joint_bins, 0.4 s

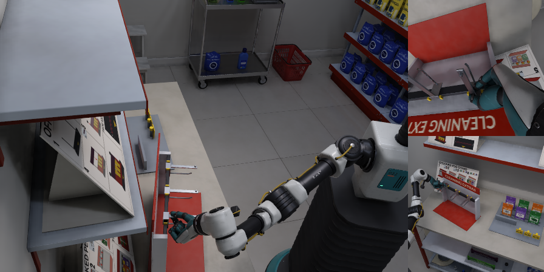R joints 66 43 43 -25 -99 -89, 370 -751 252, -59 -78 -19, 32 -1 -95, 0, tips 16 39 124, 19 52 126, 6 45 63, -10 43 56, -22 42 51. Torso joints 316. Base. Camera 1103 -645 1226, -76 -4 -65, -14 99 10

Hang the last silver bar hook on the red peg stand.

122 128 130 131 129 131 0 128 128 128 128 128 128 128 128 128 128 128 128 128 128 128 128 128 128 128
